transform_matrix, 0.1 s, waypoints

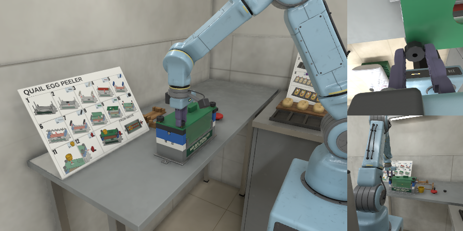R 499 147 155, 1 -1 -100, 8 -100 1, 25. Base. Camera 109 755 474, 52 -77 -38, -83 -56 0
matrix: 0.997 0.082 0.009 0.499 0.083 -0.997 -0.006 0.147 0.008 0.006 -1.000 0.155; gripper: 0.025
base: 0.000 0.000 0.000

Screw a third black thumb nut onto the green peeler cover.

matrix: 0.980 -0.201 0.003 0.503 -0.201 -0.980 0.000 0.148 0.003 -0.001 -1.000 0.153; gripper: 0.000
